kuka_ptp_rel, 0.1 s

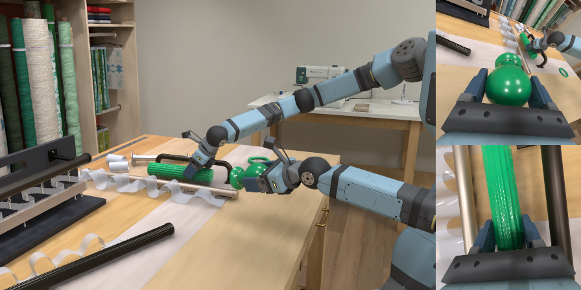R joints 42 57 -53 73 -144 59 64, 683 -643 43, 43 -38 -82, -67 -74 0, 49. L joints 52 5 -68 77 -125 23 7, 659 -187 174, 42 -86 -29, -84 -48 23, 72. Torso joints 436. Camera 1147 711 546, -37 -89 -27, -92 39 0

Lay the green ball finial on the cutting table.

R: PTP_REL {A1 -0.22, A2 -0.21, A3 -0.07, A4 -0.36, A5 -0.20, A6 -0.39, A7 0.12}
R: GRIP(39.4)
L: PTP_REL {A1 -1.59, A2 -0.79, A3 0.74, A4 -1.29, A5 -5.49, A6 0.40, A7 0.44}
L: GRIP(62.8)
